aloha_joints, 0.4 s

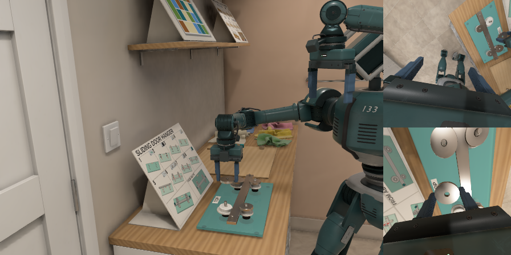R joints 79 38 -72 89 -99 100 0, 513 -198 106, 0 1 -100, -74 67 1, 57. L joints 156 25 -123 83 -35 102 -135, 389 148 434, 0 0 -100, 0 -100 0, 110. Torso joints 382. Base. Camera 1065 803 570, -38 -90 -23, -92 40 -5
[2.722, 0.443, -2.151, 1.447, -0.604, 1.776, -2.348, 1.00, 1.372, 0.669, -1.257, 1.548, -1.727, 1.748, 0.001, 0.52, 0.382, 0.000, 0.000, 0.000]

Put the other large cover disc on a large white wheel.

[2.722, 0.442, -2.151, 1.448, -0.603, 1.776, -2.347, 1.00, 1.420, 0.409, -1.287, 1.274, -1.768, 1.728, -0.012, 0.42, 0.382, 0.000, 0.000, 0.000]
